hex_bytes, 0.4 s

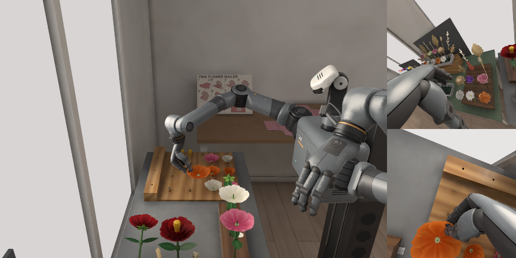R -26 777 1239, 67 68 -28, -64 73 25, 0, tips 17 39 124, 24 53 125, 6 53 125, -13 41 60. L 273 438 599, 0 100 0, 80 1 60, 96, tips 17 13 122, 29 -106 123, 6 -107 125, -18 -107 121. Base. Camera 910, 0 42 91, 100 1 0

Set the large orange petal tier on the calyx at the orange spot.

8A936282C82A8077C3FFF800800800800800800800800800800800800800800800800800800000800800800800800800800800800800800800800800800
